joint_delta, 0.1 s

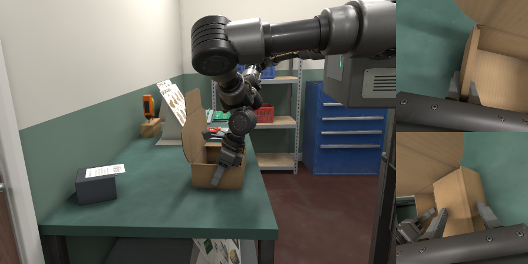R joints 82 36 -117 123 -21 -37 -23, 476 -87 82, 42 52 -75, 2 -83 -56, 61. L joints 89 13 -126 115 -61 -39 10, 482 135 27, 41 1 -91, 0 -100 0, 9. Torso joints 810. Base. Camera 329 951 396, 24 -94 -24, -97 -23 -4

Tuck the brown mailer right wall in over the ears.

R547423481494372469625494 L494500496498506482494491 B500500500
